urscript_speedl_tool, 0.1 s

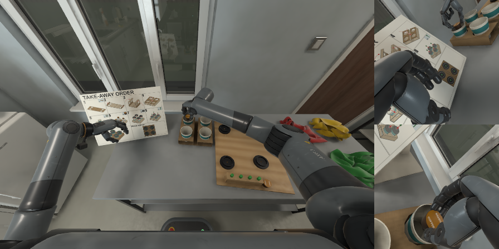R 8 553 560, 1 100 0, -61 1 79, 29, tips 17 23 124, 26 69 124, 6 69 124, -14 43 57. L -341 520 380, 21 97 13, -60 23 -77, 44, tips 17 -17 124, 26 -77 124, 6 -77 124, -15 -77 121. Base. Head 0 49. Camera 654, 0 75 66, 100 0 0

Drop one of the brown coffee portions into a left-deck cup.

speedl(in_tool([0.000, 0.000, -0.009, 0.00, 0.00, 0.00]), a=5) # right
rq_move(183) # right
set_thumb([0.000, -0.030, 0.005]) # right
set_index([0.000, 0.016, 0.001]) # right
set_middle([0.000, 0.015, 0.005]) # right
set_ring([0.000, 0.000, 0.000]) # right
speedl(in_tool([0.000, 0.000, 0.000, 0.00, 0.00, 0.00]), a=5) # left
rq_move(139) # left
set_thumb([0.000, 0.000, 0.000]) # left
set_index([0.000, 0.000, 0.000]) # left
set_middle([0.000, 0.000, 0.000]) # left
set_ring([0.000, 0.000, 0.000]) # left
set_base([0.000, 0.000, 0.00])
set_head([0.00, 0.00])
